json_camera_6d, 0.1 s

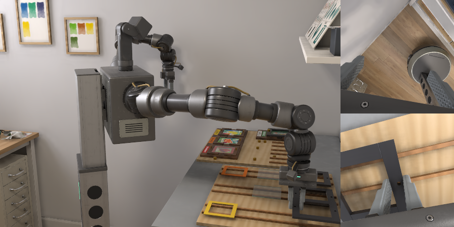R 400 291 1276, 2 97 24, -96 -5 28, 21. L -10 -129 2321, 1 97 24, 27 22 -94, 110. Base. Camera 650, -1 -97 -23
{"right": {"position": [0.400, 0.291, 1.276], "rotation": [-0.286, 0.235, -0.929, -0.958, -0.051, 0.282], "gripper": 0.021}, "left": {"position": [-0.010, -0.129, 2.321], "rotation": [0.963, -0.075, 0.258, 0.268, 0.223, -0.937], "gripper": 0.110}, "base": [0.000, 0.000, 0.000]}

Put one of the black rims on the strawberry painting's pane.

{"right": {"position": [0.383, 0.262, 1.327], "rotation": [-0.283, 0.234, -0.930, -0.959, -0.052, 0.279], "gripper": 0.011}, "left": {"position": [-0.011, -0.129, 2.322], "rotation": [0.963, -0.076, 0.258, 0.268, 0.223, -0.937], "gripper": 0.110}, "base": [0.000, 0.000, 0.000]}
